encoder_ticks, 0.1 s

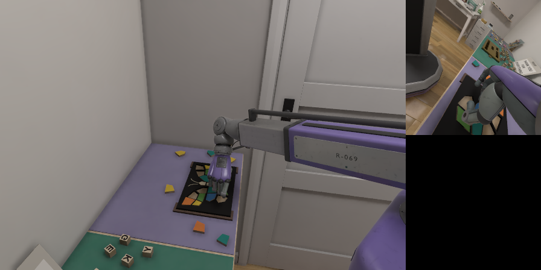R joints 1 76 150 28 -102 -129, 572 67 43, -5 -2 -100, -62 79 2, 20, tips 16 21 105, 17 75 106, 6 36 86, -9 31 76, -18 31 68. Torso joints 701. Base. Camera 93 599 650, 66 -59 -47, -65 -76 2
2057,2908,150,2363,889,583,20,16,21,105,17,75,106,6,36,86,-9,31,76,-18,31,68,701,0,0,2048

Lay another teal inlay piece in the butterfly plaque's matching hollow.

2017,2891,97,2407,969,664,20,16,21,105,17,75,106,6,37,87,-9,32,77,-18,32,70,701,0,0,2048
